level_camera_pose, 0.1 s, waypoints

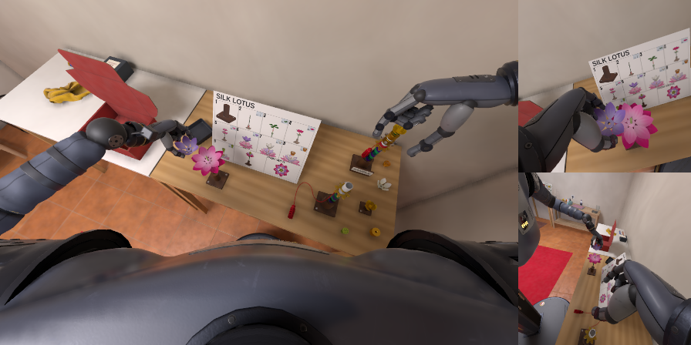R 255 298 199, -29 91 -28, -83 -9 55, 35, tips 15 12 125, 15 81 126, 6 44 74, -10 40 66, -22 39 59. L -243 542 341, 35 93 -9, -24 -1 -97, 37, tips 15 -11 124, 15 -82 125, 6 -44 71, -10 -40 64, -22 -39 58. Base. Head 0 66. Camera 806, 0 91 41, 100 0 0
R564574300471591472417491555035t500500500i500500500m500500500r500500500l500500500 L439636335535593491476499403037t500500500i500500500m500500500r500500500l500500500 B500500500 E500500

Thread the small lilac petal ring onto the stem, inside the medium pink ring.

R564575300471591471417491555035l500501499 L445636334535593491476499403035t500499500i500501500l501500501 B500500499 E505499
